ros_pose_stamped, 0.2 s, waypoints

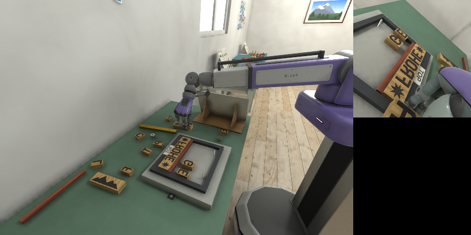R 672 19 97, -1 -1 -100, 34 94 -1, 27, tips 15 21 122, 23 62 123, 6 62 123, -8 28 65, -17 31 57. Base. Camera 608 738 536, 13 -87 -48, -99 -15 -1
pose: {position: {x: 0.6720, y: 0.0189, z: 0.0971}, orientation: {x: -0.175, y: -0.985, z: 0.007, w: 0.002}}
gripper: {position: 0.0268}
thumb: {thumb_x: 0.0153, thumb_y: 0.0206, thumb_z: 0.1220}
index: {index_x: 0.0231, index_y: 0.0624, index_z: 0.1228}
middle: {middle_x: 0.0055, middle_y: 0.0624, middle_z: 0.1233}
ring: {ring_x: -0.0082, ring_y: 0.0283, ring_z: 0.0650}
little: {little_x: -0.0170, little_y: 0.0310, little_z: 0.0566}
base: {forward: 0.0000, left: 0.0000, turn_left: 0.000}

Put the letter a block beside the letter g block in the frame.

pose: {position: {x: 0.6559, y: 0.0812, z: 0.0932}, orientation: {x: -0.172, y: -0.985, z: 0.003, w: 0.001}}
gripper: {position: 0.0124}
thumb: {thumb_x: 0.0166, thumb_y: 0.0408, thumb_z: 0.1168}
index: {index_x: 0.0220, index_y: 0.0542, index_z: 0.1210}
middle: {middle_x: 0.0053, middle_y: 0.0521, middle_z: 0.1193}
ring: {ring_x: -0.0084, ring_y: 0.0283, ring_z: 0.0636}
little: {little_x: -0.0165, little_y: 0.0311, little_z: 0.0577}
